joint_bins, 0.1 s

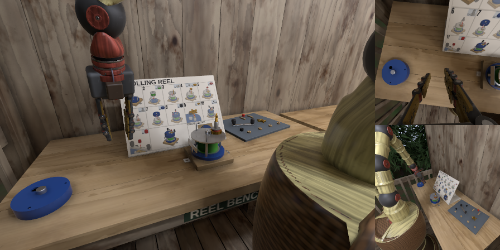R joints -42 14 20 111 -30 26 -106, 481 319 163, 30 -3 -95, -10 -99 0, 40. Torso joints 275. Camera 9 408 361, 77 -52 -38, -56 -83 -1

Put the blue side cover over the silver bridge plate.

126 139 123 118 146 134 100 76 128
